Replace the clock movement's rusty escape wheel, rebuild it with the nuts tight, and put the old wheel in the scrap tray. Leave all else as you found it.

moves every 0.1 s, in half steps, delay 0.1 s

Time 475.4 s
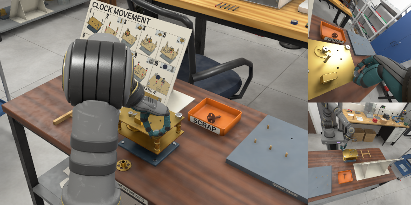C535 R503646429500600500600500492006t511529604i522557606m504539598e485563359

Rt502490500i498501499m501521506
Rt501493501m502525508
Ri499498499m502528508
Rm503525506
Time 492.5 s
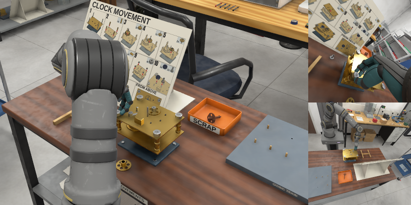C535 R478646451500600500589500545008t509530603i520551605m505550604e481567369

R501498502t508518494i498491497m500492497
Rt503506498i499497499m500498499
Rt500499500i500501500m500501500
Ri500502500m500502500
Rt500499500i500502500m500502500
Rt501499500i500503500m500503500
Rt502495500i500504500m500505500
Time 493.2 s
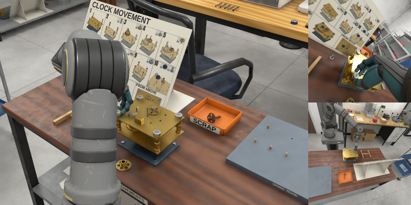C535 R478646451500600500589500545013t508527603i520553605m505552605e481568370

Rt504494500m500506500
Rt504494501
Rt503497501m500502501
Ri500501501
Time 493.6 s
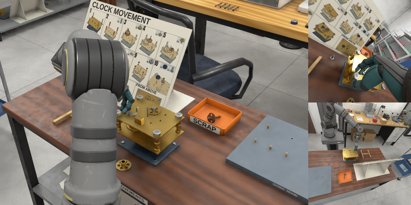C535 R478646451500600500589500545024t512521604i520557605m505558605e481568370

hold
R502490499
R502472499
R501456497t500498500i500502499m500502499
R498446494500504500500
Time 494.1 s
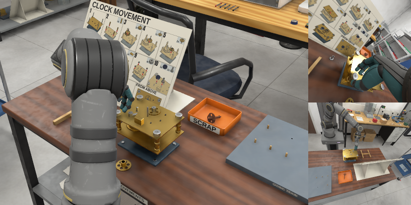C535 R478644451500600500589500545025t512520604i520558606m505558606e481567369

R483452478500508500500i500502500m500502500
R456468453500514500500
R443508439501518497500
R443562440501524497500
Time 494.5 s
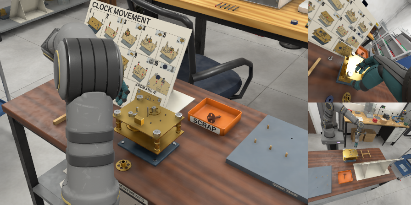C535 R473637447500600500591500541029t512519604i520560605m505561605e480565365

R461606458501524497500
R480630477499524498500
R493624490499520498500
R499604496499516498500
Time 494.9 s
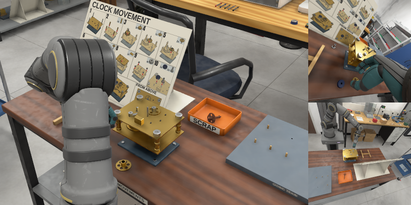C535 R467654440502600501596498527029t512519604i520560606m505561605e477567370

R501570497500510500500
R502536499
hold
R502502499
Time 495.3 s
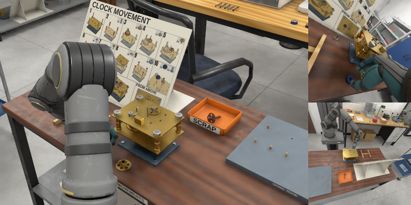C535 R467665440503600500598497522029t512519604i520560606m505561605e476573378

hold
hold
R504514499
R503528497e505512515
R503536497
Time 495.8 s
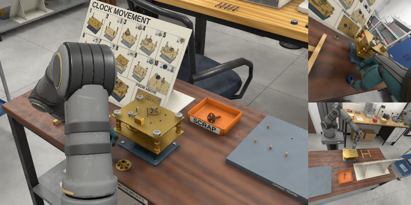C535 R467667440502600500598498522029t512519604i520560606m505561605e476573378

R501534497
R502524499
hold
hold
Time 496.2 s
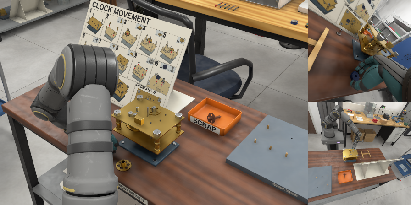C535 R467672439502600500598498522029t512519604i520560606m505561605e476576381

hold
Rt500503500i500496500m500497500
Rt500505500i500494500m500495500
Ri500494500m500495500
Rt500504500i500494500m500495500
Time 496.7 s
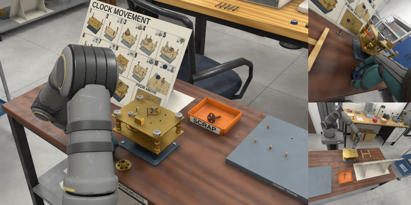C535 R467672440502600500598498522022t512522604i520556606m505556605e476576382

Rt500499500i500499500m500495500
Rt500501499i500498499m500499499
Rt501506499i499496499m500498499
Rt501509498i499496499
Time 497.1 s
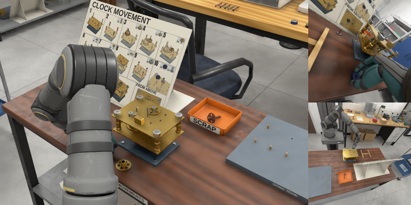C535 R467672440502600500598498522021t512521604i520554605m505554605e476576382

Rm500498499
Ri499496499m500497499
hold
hold
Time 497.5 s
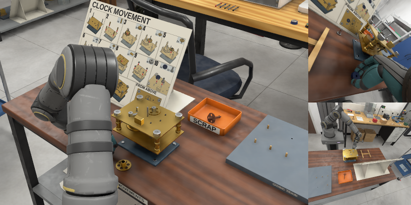C535 R467672440502600500598498522019t513522604i520554606m505555605e476576382

R502480499
R502460499
R504438499
R504422499
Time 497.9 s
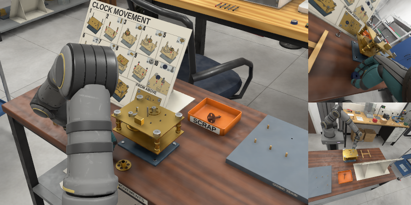C535 R467668440502600500598498522019t513522604i520554606m505555605e476575380

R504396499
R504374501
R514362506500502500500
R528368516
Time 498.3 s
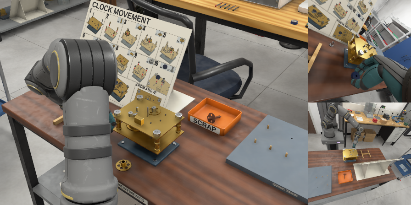C535 R467651440502600501598498522019t513523604i520554606m505555605e477569372

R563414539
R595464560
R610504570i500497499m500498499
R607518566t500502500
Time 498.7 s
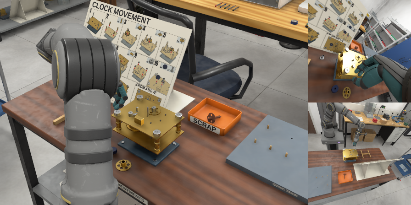C535 R478637447502600500598498521010t513529603i519550605m505552604e479567368

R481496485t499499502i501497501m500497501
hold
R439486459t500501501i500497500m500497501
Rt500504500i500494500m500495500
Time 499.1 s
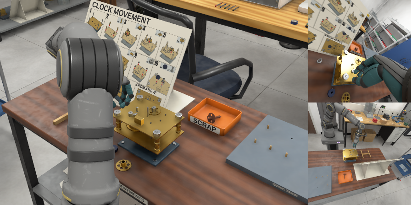C535 R478637447502600500598498521008t513528604i520548606m505549605e479567369

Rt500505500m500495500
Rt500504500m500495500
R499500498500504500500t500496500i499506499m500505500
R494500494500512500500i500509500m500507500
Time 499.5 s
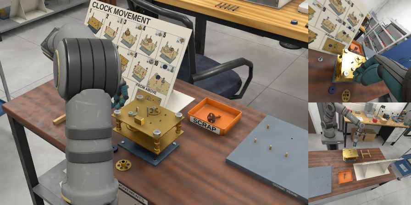C535 R477637446502600500598498521000t513532604i520543606m505545605e479567369

R488502489500520500500t500498500i500505500m500503500
R483504487500524500500t500495500i500507500m500505500
R483508487500528500500t500497500i500504500
R483516487502536499500t500491500i500509500m500509500
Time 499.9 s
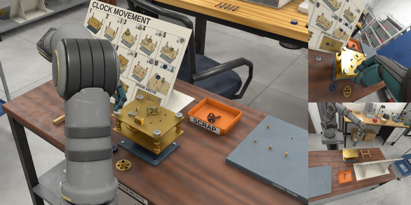C535 R475638445503600500599497510011t513527604i520551606m505551605e478568370

R484532488504550499500t500491500i500509500m500509500
R486558490507570496500t500493500
R489582493509588495500i500503500
R492596494510598493500
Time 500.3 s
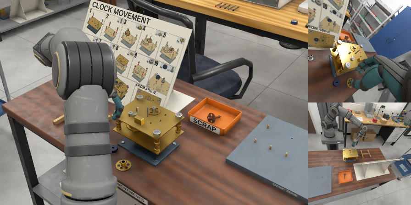C535 R472644443504600502597496478029t513519604i520560605m505560605e476572376

R494600496512600492500
R496592495510592493500e480570557
R498576494509576495500e477556541
R499546496505546496500e479534521
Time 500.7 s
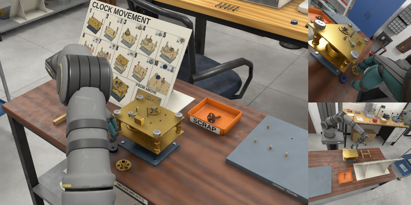C535 R471661442510599504570495429030t513518604i520560606m505561605e473584389

hold
R502504499502506499500
hold
hold
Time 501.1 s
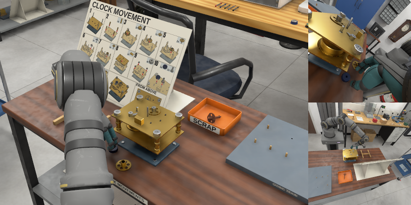C535 R471665442512599504559496419030t513518604i520560606m505561605e470589392

R508508504
R514518510e490512507
R517526513e488518510
R514528512
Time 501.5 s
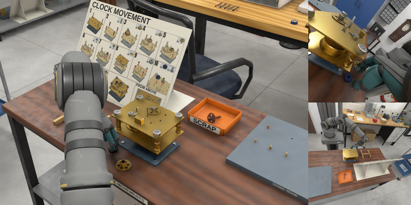C535 R472667443512599504559496419030t513518604i520560606m505561605e470589392

R511528509
R506526504
R504518501
hold
